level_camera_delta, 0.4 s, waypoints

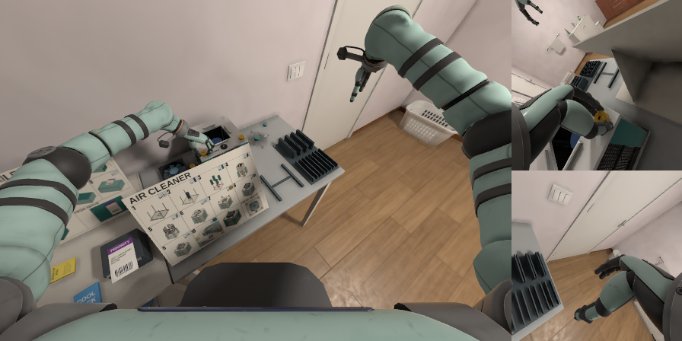R 321 299 543, 0 100 -4, 54 3 84, 69, tips 12 -2 104, 18 80 105, 3 80 105. L -207 516 483, 0 100 0, -98 -1 -18, 21, tips 18 -22 104, 18 -54 105, 3 -58 105. Base. Head 0 52. Camera 705, 0 79 61, 100 0 0

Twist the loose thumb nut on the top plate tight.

R499499500500500500501t500500500i500501500m500501500 L498500501501423501515t494507500i499490500m500495500 B500500500 E500499
